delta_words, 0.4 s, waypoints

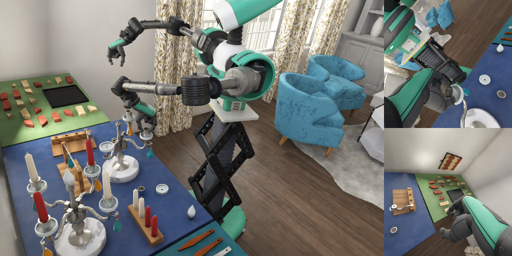R -348 477 1349, -1 100 -5, -96 1 29, 24, tips 15 20 124, 15 74 125, 6 44 74, -10 41 66, -22 40 59. L -140 629 977, -5 100 1, -96 -4 -26, 13, tips 16 -28 124, 16 -67 125, 6 -45 63, -10 -42 56, -22 -42 51. Base. Camera 891, 5 52 85, 100 -9 0

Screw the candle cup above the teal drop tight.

R right 1 up 1 tipaway 0 close 1t500500500i500500500m500500499l501500499 L right 1 tipnear 2 cw 35 close 13t500482494i502518494m500500500r500501501l500500500 B500500500
